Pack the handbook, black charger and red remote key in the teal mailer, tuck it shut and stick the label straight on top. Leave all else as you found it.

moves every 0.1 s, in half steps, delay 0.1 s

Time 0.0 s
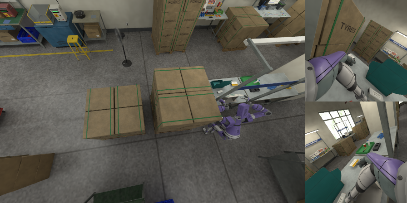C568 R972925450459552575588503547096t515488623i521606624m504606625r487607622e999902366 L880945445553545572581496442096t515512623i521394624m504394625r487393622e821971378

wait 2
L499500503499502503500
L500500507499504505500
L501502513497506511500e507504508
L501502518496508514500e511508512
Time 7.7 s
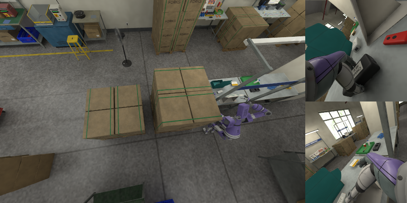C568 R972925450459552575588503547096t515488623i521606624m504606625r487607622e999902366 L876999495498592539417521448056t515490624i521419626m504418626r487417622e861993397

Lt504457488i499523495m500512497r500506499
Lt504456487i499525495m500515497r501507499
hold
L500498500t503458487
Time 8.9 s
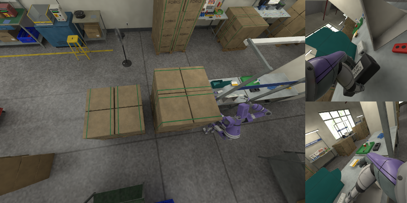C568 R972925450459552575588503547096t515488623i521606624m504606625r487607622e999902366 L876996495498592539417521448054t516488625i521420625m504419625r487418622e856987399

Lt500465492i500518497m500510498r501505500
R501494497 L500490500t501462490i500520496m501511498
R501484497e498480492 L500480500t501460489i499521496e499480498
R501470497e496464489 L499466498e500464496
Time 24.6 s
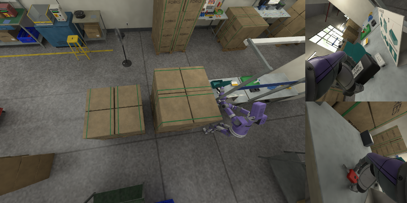C568 R889999455532588534434495575040t515519624i522575626m504574625r488574622e959953395 L876943495498592540417521448053t515488624i521420626m504419625r488417621e863920395

R506498506485500518500 Lt501472494i499514498r500504500
R509498508479500524500
R509498508474498527500
R509500508473498529500
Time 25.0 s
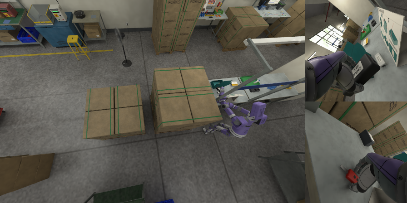C568 R889999456520595524435495576040t515519624i521575626m504574625r488575622e963953396 L876943495498592540417521448053t515488624i521420626m504419625r488417621e863920395

R509502508475498528500
R508502507479498524500
R507500505485500518500
R503500501492500509500
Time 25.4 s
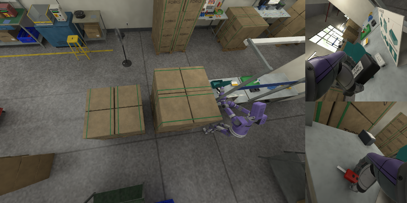C568 R890999457504600509434496575040t515519624i521575626m504574625r488575622e969953398 L876943495498592540417521448053t515488624i521420626m504419625r488417621e863920395

hold
R500500500
hold
Rt500503500i500497500m500498500r500497500
Rt501505499i500496499
R500502500t500503500i500497500m500498500
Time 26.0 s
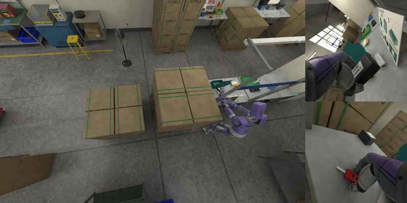C568 R890999457500600505434496575039t515520624i521574626m504574625r488574622e971953398 L876943495498592540417521448053t515488624i521420626m504419625r488417621e863920395

Rt500506500i500493500m500493500r500494500
Rt500507500i500492500m500492500
Rt500504499i500497499m500498499r500494500
Rt501509498i500497499m500499499
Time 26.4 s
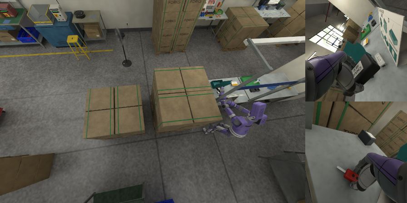C568 R890999457500600505434496575029t515524625i521568626m504568626r488568622e970953398 L876943495498592540417521448053t515488624i521420626m504419625r488417621e863920395

Rt501513496i500495498m500498498
Rt501512497
Rt501512497i500493498m500496499r500497499
R499496498t500511498
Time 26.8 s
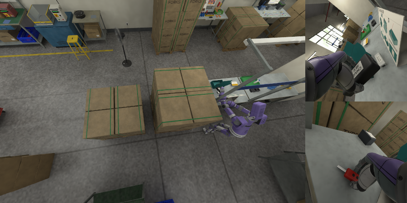C568 R890999457500600505434496575028t515526624i521568625m504569625r487566622e970953398 L876943495498592540417521448053t515488624i521420626m504419625r488417621e863920395

R500480496
R501458490
R503438482507500500500e530494508
R506426471516502500500e538498506
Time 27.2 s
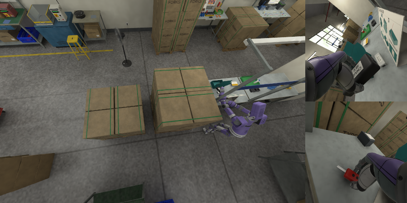C568 R890999456500600506434496575028t515525624i521568625m504568625r487564621e972953399 L876943495498592540417521448053t515488624i521420626m504419625r488417621e863920395

R510416462522502499500
R515414457526502497500
R514422460524502498500
R511438466520502498500
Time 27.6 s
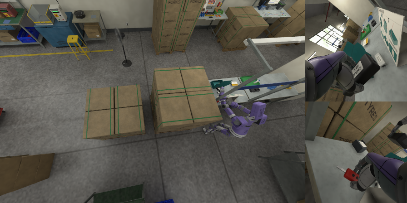C568 R893988449501598522435484575028t515525624i521568625m504568625r487564621e980953399 L876943495498592540417521448053t515488624i521420626m504419625r488417621e863920395

R505464481512502497500
hold
hold
hold
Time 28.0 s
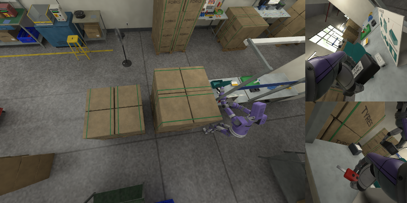C568 R894982446502596529436479574028t515525624i521568625m504568625r487564621e982953398 L876943495498592540417521448053t515488624i521420626m504419625r488417621e863920395

hold
B495500500
B487500500
B476500500
B466500500
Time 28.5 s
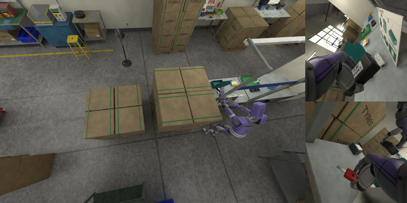C568 R894982445502596529436479574028t515525624i521568625m504568625r487564621e982953397 L876943494498592539417521448053t515488624i521420626m504419626r488417621e863920393

B456500500
B449500500
B442500500
B436500500
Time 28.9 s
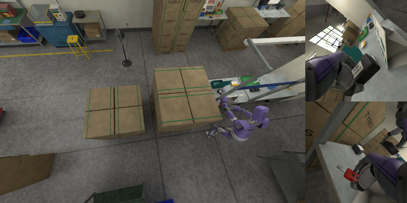C568 R898982428502596529436479574028t515525624i521568625m504568625r487564621e985953380 L880943477498592540417521448053t515488624i521420626m504419626r488417621e866920377

B432500500
B428500500
Rt499512497 B427500499
B426500499
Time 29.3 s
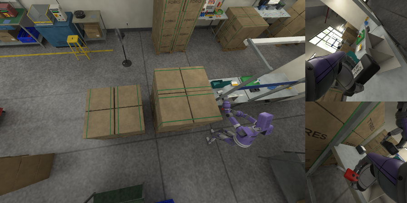C568 R903982400502596529436479574028t515525624i521568625m504568625r487564621e991953354 L885943449498592540417521448053t515488624i521420626m504419626r488417621e872920350

B428500500
B432500500
B434500500
B441500500
